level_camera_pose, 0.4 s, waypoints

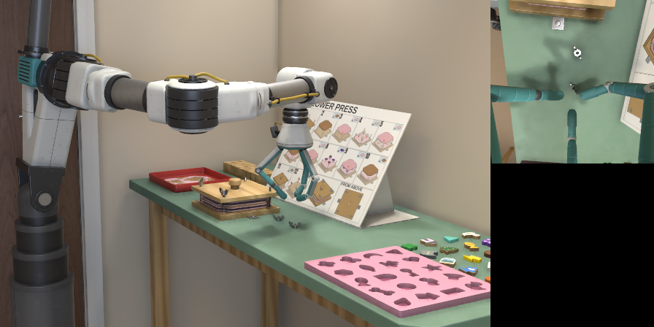R 115 467 1846, -1 100 0, 100 1 6, 30, tips 0 -21 168, 19 10 167, -19 11 168. Base. Camera 518, 0 19 98, 100 0 0
R529617711499600500600501506030t500500500i500500500m500500500 B500500500

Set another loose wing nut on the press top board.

R530635711500600500600500508030m501500500
